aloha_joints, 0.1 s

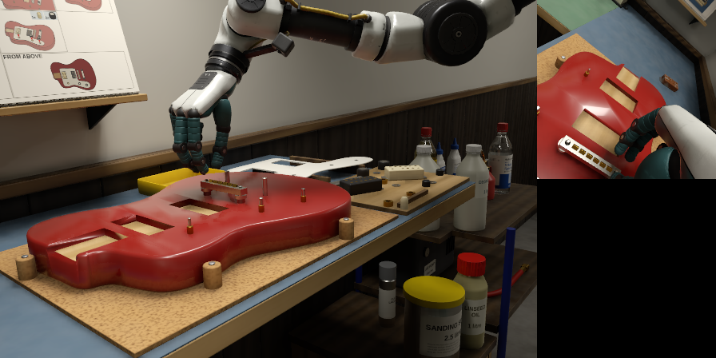R joints 53 12 50 32 -76 -43, 664 -279 103, 0 0 -100, 82 57 0, 18, tips 15 30 125, 24 63 125, 7 63 125, -10 40 66, -21 39 59. Torso joints 442. Base. Camera 736 479 258, -21 -95 -24, -97 22 -4
[0.930, 0.201, 0.867, 0.550, -1.319, -0.747, 0.19, 0.015, 0.030, 0.125, 0.024, 0.063, 0.125, 0.007, 0.063, 0.125, -0.010, 0.040, 0.066, -0.021, 0.039, 0.059, 0.442, 0.000, 0.000, 0.000]

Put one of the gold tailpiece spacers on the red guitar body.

[0.931, 0.201, 0.867, 0.551, -1.319, -0.748, 0.23, 0.015, 0.025, 0.126, 0.023, 0.069, 0.127, 0.006, 0.060, 0.123, -0.010, 0.040, 0.066, -0.021, 0.040, 0.059, 0.442, 0.000, 0.000, 0.000]
